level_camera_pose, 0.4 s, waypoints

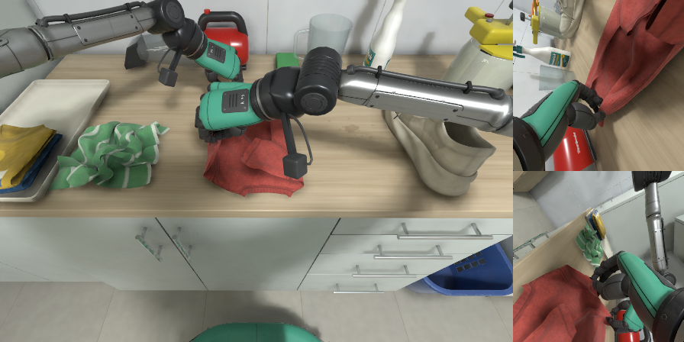R -71 324 331, -23 87 44, -97 -22 -7, 0, tips 16 46 122, 23 56 125, 5 50 123, -10 43 56, -22 42 51. L -81 372 546, -9 89 44, -99 -11 4, 0, tips 16 -42 123, 24 -56 125, 7 -55 124, -10 -43 56, -22 -42 51. Base. Head 0 46. Camera 1293, 0 80 60, 100 0 0
R482581333477587544403478493000t500500500i500500500m500500500r500500500l500500500 L480593386491589544401489504000t500500500i500500500m500500500r500500500l500500500 B500500500 E500500

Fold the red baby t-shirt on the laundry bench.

R493584333469587537405472486000t501511496i498490496m500496498 L482594387481587546402478502000t501484493i498509497m499507496l501501500
